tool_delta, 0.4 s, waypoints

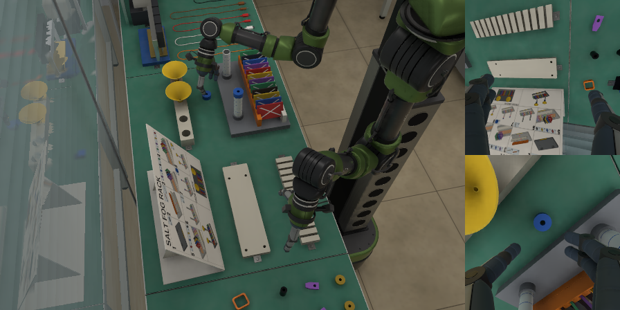R -95 1209 1151, 4 100 6, 44 -7 90, 61, tips 0 -40 146, 12 39 147, -12 39 147. L 144 1036 494, -16 96 23, -1 23 -97, 126, tips 0 75 145, 12 -74 147, -12 -74 147. Base. Camera 1299, 0 83 56, 100 0 0

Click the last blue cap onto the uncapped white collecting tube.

R518504541509501504501t500499500i500500500m500500500 L500500500 B500500500
